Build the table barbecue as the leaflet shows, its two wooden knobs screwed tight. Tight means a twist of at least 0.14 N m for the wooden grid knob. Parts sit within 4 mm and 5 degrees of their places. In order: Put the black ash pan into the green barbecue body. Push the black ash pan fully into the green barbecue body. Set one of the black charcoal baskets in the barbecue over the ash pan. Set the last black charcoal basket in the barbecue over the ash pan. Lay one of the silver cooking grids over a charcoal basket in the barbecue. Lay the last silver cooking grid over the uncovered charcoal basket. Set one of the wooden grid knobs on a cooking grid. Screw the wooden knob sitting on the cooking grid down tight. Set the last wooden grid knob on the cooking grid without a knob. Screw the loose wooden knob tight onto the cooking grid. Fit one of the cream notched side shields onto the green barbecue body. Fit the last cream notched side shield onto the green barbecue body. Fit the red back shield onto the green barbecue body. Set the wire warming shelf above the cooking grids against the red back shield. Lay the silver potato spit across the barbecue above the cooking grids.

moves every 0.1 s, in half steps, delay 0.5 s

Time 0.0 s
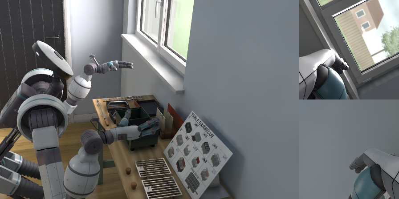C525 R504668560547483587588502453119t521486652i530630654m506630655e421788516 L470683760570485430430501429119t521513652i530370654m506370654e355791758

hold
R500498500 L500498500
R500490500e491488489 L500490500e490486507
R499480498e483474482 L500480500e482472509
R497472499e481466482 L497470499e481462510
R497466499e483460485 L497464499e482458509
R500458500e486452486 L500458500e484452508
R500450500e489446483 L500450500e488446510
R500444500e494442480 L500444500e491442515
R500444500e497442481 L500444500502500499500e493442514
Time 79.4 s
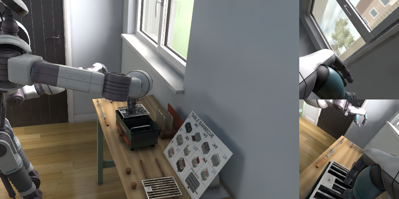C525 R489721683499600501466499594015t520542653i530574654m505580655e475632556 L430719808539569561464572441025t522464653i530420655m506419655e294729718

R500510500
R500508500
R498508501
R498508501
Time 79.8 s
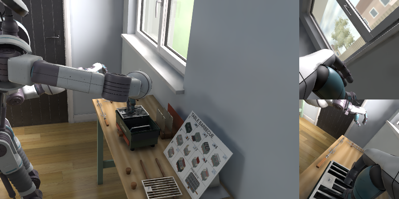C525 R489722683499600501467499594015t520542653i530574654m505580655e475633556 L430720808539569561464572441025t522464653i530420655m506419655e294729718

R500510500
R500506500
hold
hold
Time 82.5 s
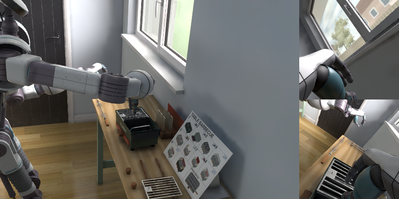C525 R493716668500600501467499595025t521535654i530581655m506580655e474629544 L430720808540569561464572441025t522464653i530420655m506419655e294729719

R537522392e467508435
R537524392500502500500e469508442
R535528393498502501500e469510446
R533534394498502501500e471512452
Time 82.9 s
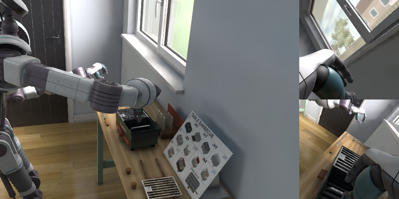C525 R501718645499600501468499595025t521535654i530581655m506580655e468630527 L430720808540569561463572441025t522464653i530420655m506419655e294728718

R534532396e471510457
R534534396499504498500e472510461
R533540394e475512466
R534538396e479512471
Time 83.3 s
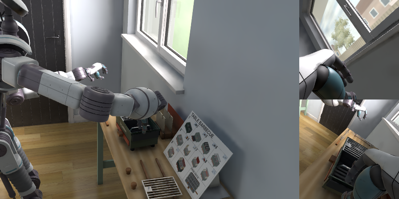C525 R508722622499600501470499595025t521535654i530581655m506580655e461632513 L430720808540569561463572441025t522464653i530420655m506419655e294728718

R532542395498502501500e480514477
R533538397e482514481
R534536396e485512484
R533542397497502499500e491516489
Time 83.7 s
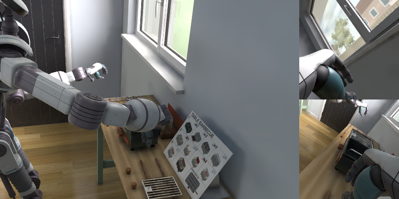C525 R515729600499600501472499596025t521535654i530581655m506580655e455634503 L430720808540569561464572441025t522464653i530420655m506419655e294729719

R532538403e491516494
R529530414499502498500e494514499
R524528424500502500500e498512501
R518524440
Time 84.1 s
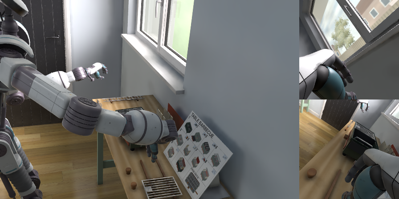C525 R522737578499600501473499596025t521535654i530581655m506580655e450637498 L430719808540569561464572442025t522464653i530420655m506419655e294728719

R513518458
R508504480
R503502493
hold
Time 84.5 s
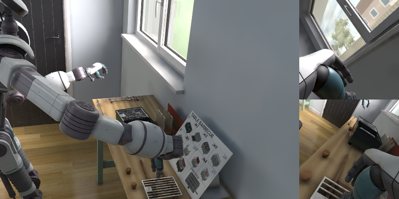C525 R528744559500600501474499597025t521535654i530581655m506580655e448640496 L430719808540569561464573442025t522464653i530420655m506419655e294728719

hold
R504514502
R506530501497500499500
R504538502
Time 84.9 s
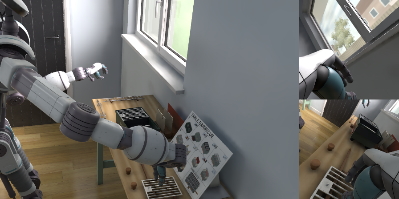C525 R530747551499600501474499597025t521535654i530581655m506580655e449643497 L430719808539569561464572441025t522464653i530420655m506419655e294729719

R506534501
R503528501
R500522500
R500510500m499501500
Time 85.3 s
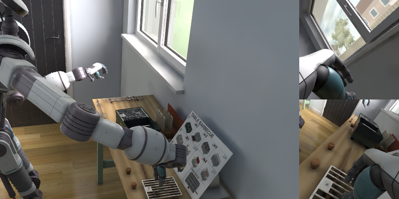C525 R531749552499600500474499597025t521535654i530581655m506580655e449643498 L430719808539569561464572441025t522464653i530420655m506419655e294729719

Rt500499500
hold
Rm500501500
Rt501501500i500498500m500498500
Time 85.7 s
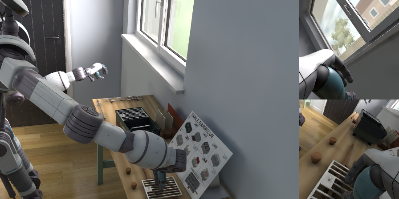C525 R532755552499600500474500597024t521536654i530581655m507580655e451647501 L430720808539569561464572441025t522464653i530420655m506419655e294729719

Rt500504500i500494500m500495500
Rm500499500
Rt500504500i500500499
Rt501505500m500501499
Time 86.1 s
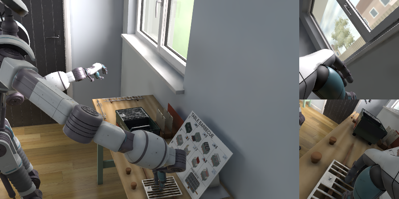C525 R532756552500600499474501597023t521537653i530580655m506580655e451648501 L430720808539569561464572441025t522464653i530420655m506419655e294729718

Rt501505500
Rt501505500i500501500
Rt501506500
Ri500501500
Rt500506499
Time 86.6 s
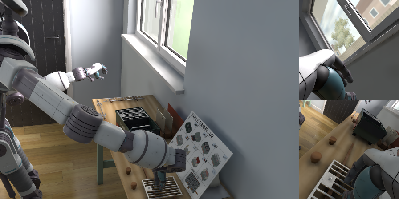C525 R532756552500600499474501597020t521538653i530577655m506579655e451647501 L430720808539569561464572441025t522464653i530420655m506419655e294729718

Rt501510497i500496499m500497499
Rt502518493i500489497m500494498
Rt503526490i499485496m501492497
hold
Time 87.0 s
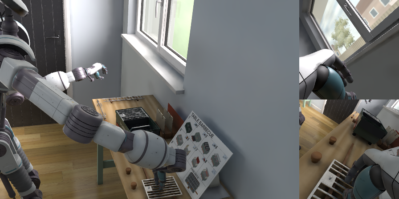C525 R532755552500600499474501597018t521541654i530579654m506580654e451647501 L430720808539569561464572441025t522464653i530420655m506419655e294729719

R498508501500500500500
R498496501
R498484501e498484494
R500468500
R503458501
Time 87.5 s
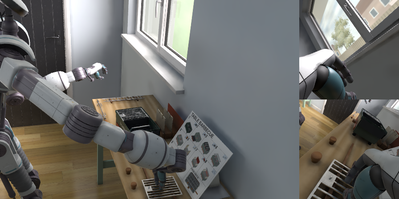C525 R532755552500600499475501597016t521542654i530576654m506580654e451647501 L430720808539569561464572441025t522464653i530420655m506419655e294729719

R496472501
hold
hold
hold
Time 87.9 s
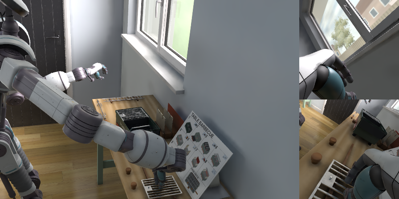C525 R532754552500600499474501597016t520544653i529577654m506582655e450646500 L430719808539569561464572442025t522464653i530420655m506419655e294729719

hold
R500498500
R496490512
R489476534
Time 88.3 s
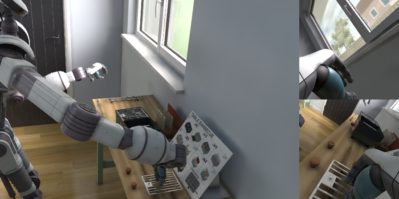C525 R531749552500600499474501597016t520544653i529577654m506582655e449643498 L430719808540569561464572441025t522464653i530420655m506419655e294729718

R483462557
R476452576500498500500e501474494
R472448588501496502500e504472499
R472444593e508476504
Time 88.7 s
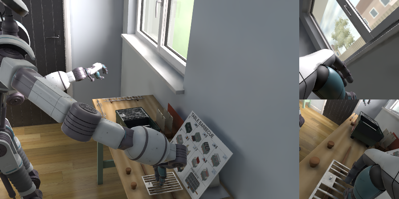C525 R532749552500600499475501597016t520544653i529577654m506582655e449643498 L430719808539569561464572441025t522464653i530420655m506419655e294728718

R471448591501496502500e509480506
R471446594e511480509
R469450595503496501500e514484514
R470450596503496501500e518486519
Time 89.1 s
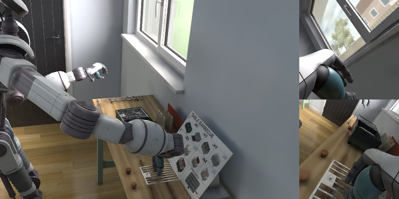C525 R528741564500600499474501596016t520544653i529577654m506582655e449640497 L430719808539569561464573442025t522464653i530420655m506419655e294729718

R470454596501496502500e519486526
R470460596501496502500e523488531
R471460598e525488534
R470470599501496502500e526492540
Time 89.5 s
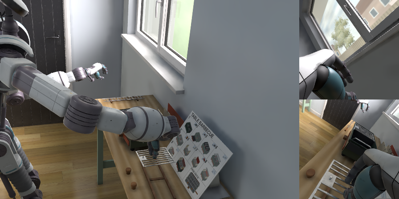C525 R522731584500600499471501596016t520544653i529577654m506582655e451635498 L430720808539569561464572441025t522464653i530420655m506419655e294729718

R469476602e531494547
R471480605502496499500e531494554
R470494604e531500558
R475498603502498499500e531502561
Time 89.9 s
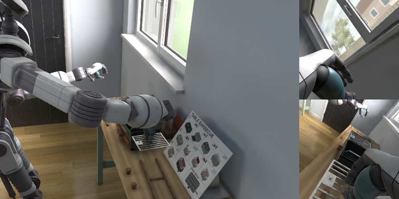C525 R516721604499600500469500595015t520544653i529577654m506582655e455632503 L430719808540569561464573442025t522464653i530420655m506419655e294729718

R475508593501498502500e529508562
R479512581e526510557
R486508567502498499500e519508547
R488510551e513508537
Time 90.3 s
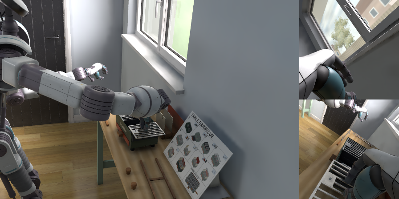C525 R510718625499600500466500594015t520544653i529577654m506582655e461631513 L430720808539569561464572441025t522464653i530420655m506419655e294729718

R490508533e508506523
Re504500509
hold
hold
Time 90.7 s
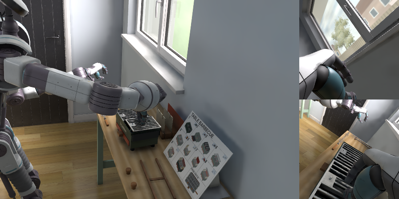C525 R505719644498600500465499594015t520544653i529577654m506582655e467632526 L430719808539569561464572441025t522464653i530420655m506419655e294729718

hold
hold
R498498501
R496500501
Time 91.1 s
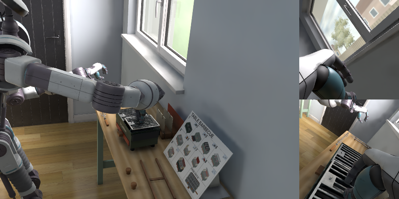C525 R504721650499600500464499593015t520544653i529577654m506582655e469633532 L430720808539569561463572441025t522464653i530420655m506419655e294729718

R493504500500498500500
R494508499
R497508499
R497510499
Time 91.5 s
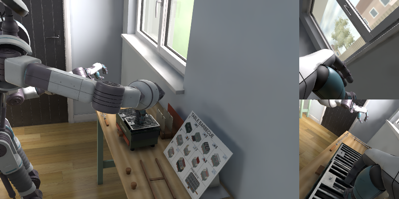C525 R504721649499600501464499593015t520544653i529577654m506582655e469633531 L430720808539569561464572441025t522464653i530420655m506419655e294729719

R497510499
R500510500
R500508500
R500508500
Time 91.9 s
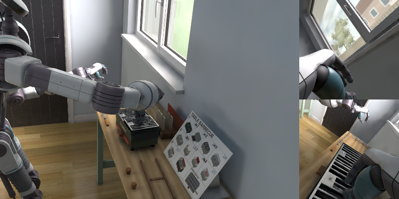C525 R503722649499600500464499593015t520544653i529577654m506582655e469633531 L430720808539569561464572441025t522464653i530420655m506419655e294729719

R500508500
R500508500
R500508500
R500506500
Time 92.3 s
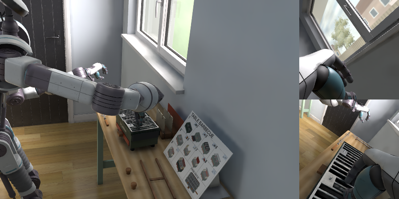C525 R503725649499600500464499593015t520544653i529577654m506582655e469635532 L430720808539569561464572441025t522464653i530420655m506419655e294729719

hold
R500498500 L500500500
hold
hold
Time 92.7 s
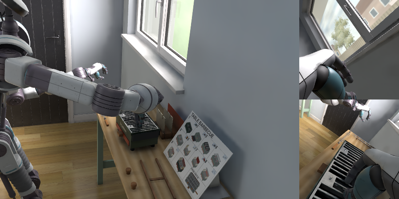C525 R503727649499600500464499593016t520544653i529577654m506582655e469636532 L430720808539569561464572441025t522464653i530420655m506419655e294729719

hold
hold
hold
R500500500
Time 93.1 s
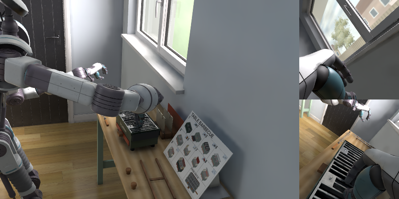C525 R503727650499600501464499593016t520544653i529577654m506582655e469637532 L430720808539569561463572441025t522464653i530420655m506419655e294729718

R499500498t504519493i500490496m500492497
Rt502506497i500497498m499495498
Rt502495500i500502500m499498500
Rt501492500i501503501
R500498500t501492501
Rt500495500
Rt500499500
Rm501498499
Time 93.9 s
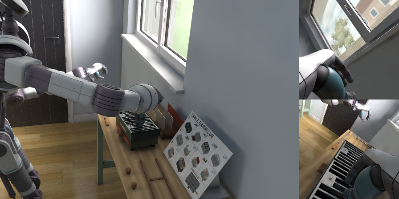C525 R503727649499600501464499593016t520543653i529577654m506582655e469637532 L430719808539569561464572441025t522464653i530420655m506419655e294729719

R500500500
hold
Rm500498499
R500488500
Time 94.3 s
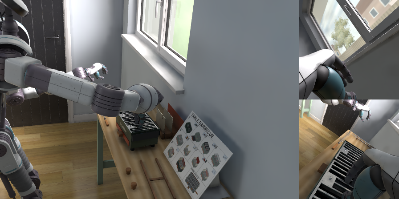C525 R503727649499600501464499593024t521536653i530580655m505581655e469637532 L430719808539569561464572441025t522464653i530420655m506419655e294729719

R500474500
R500462500
R499462498m500501500
R500474500
Rm500501501
R500500500
hold
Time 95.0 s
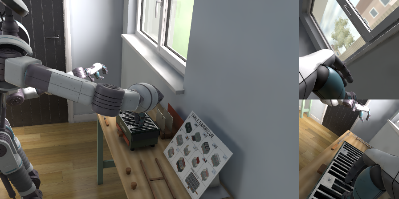C525 R503725649499600501464499593024t521536653i530580655m506579654e469636531 L430719808539569561464572441025t522464653i530420655m506419655e294729719

hold
hold
Ri499501500
Rt500492502i499512502m500492494
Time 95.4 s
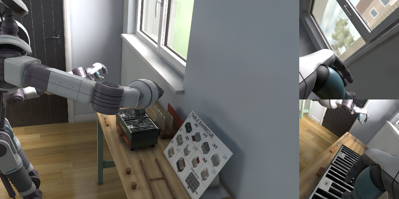C525 R503719649499600501464499593024t521536653i530580655m506580654e469633530 L430719808539569561464572441025t522464653i530420655m506419655e294729719

Rt500475503i496528503m501478476
Rt501465501i494537500m502477457
Rt501464498i493532497m501484454
Rt500473496i495522495m501497466
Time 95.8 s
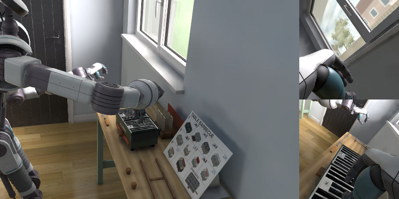C525 R503719649499600501464499593024t521536653i530580655m506580655e469633530 L430719808539569561464572441025t522464653i530420655m506419655e294729719

Rm501500483
Rm500501493
hold
R499490498t500506501i500498501m500500499
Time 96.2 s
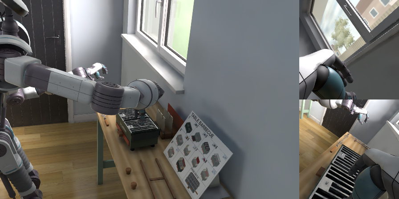C525 R503719649499600500464499593058t521507656i525614657m507556619e469633530 L430719808539569561464572441025t522464653i530420655m506419655e294729719

R497466492t500510502i500494502e497478488
R495446474t500512501i500491502e492468469
R488446441t500511500i500490501e478468441
R481470409t500510500i500490500e466482419
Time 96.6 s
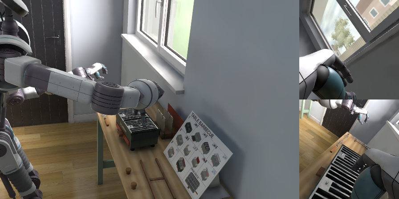C525 R503719649499600501464499593085t521487652i521629653m508555594e469633530 L430719808539569561464572441025t522464653i530420655m506419655e294729719

R482496397t500510500i500491500e457494413
R483526394t500510500i500490500e457508420
R484546400498498501500t500511500i500490500e457516428
R486558406t500510500i500490500e459518438
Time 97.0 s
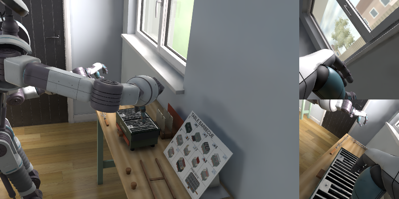C525 R502712646499600501464499593069t522498654i522621655m508555593e468630527 L430719808540569561464572441025t522464653i530420655m506419655e294729719

R488562410500498500500t500509500i500490500e459518445
R485566409t500508500i500490500e460516450
R485568409t500502500i500494500
R487568411t500503499i500495499m500500499
